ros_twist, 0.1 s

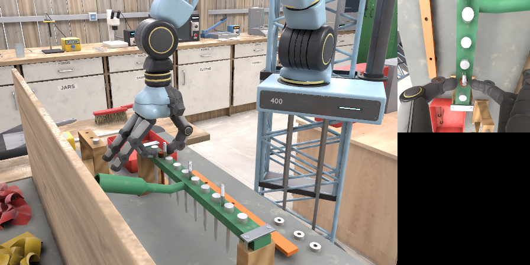R 517 -263 131, 1 0 -100, 82 -57 0, 25, tips 0 -25 158, 30 124 157, 0 23 160, -30 125 157. Camera 1210 144 495, -85 -38 -36, -40 92 -1

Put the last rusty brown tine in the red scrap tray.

twist: {linear: {x: -0.001, y: -0.006, z: 0.001}, angular: {x: 0.00, y: 0.00, z: 0.00}}
gripper: {position: 0.025}
thumb: {thumb_x: 0.000, thumb_y: 0.000, thumb_z: 0.000}
index: {index_x: 0.000, index_y: 0.000, index_z: 0.000}
middle: {middle_x: 0.000, middle_y: 0.000, middle_z: 0.000}
ring: {ring_x: 0.000, ring_y: 0.000, ring_z: 0.000}
